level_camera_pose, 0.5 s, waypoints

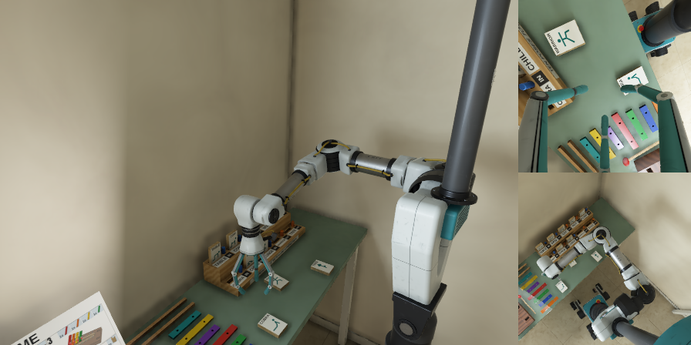R -13 746 881, 6 100 -5, -9 -5 -100, 74, tips 0 -44 199, 37 21 200, -37 22 199. Base. Camera 847, 0 35 94, 100 0 0
R497687470506600495491495400074t500500500i500500500m500500500 B500500500

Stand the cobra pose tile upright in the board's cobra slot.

R508700454534591475487479403074t500499500
